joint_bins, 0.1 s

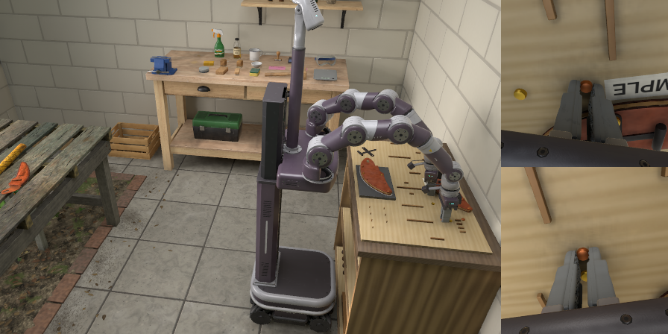R joints 3 48 21 63 0 42 -3, 591 -217 25, 11 0 -99, 0 100 0, 13. L joints -24 56 10 66 -1 38 4, 576 -34 26, 18 -7 -98, 35 94 0, 13. Torso joints 690. Base. Camera -7 -1654 1097, -12 84 -53, 99 15 1

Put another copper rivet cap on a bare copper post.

128 128 128 128 128 128 128 0 128 127 128 128 128 128 128 0 128 128 128 128
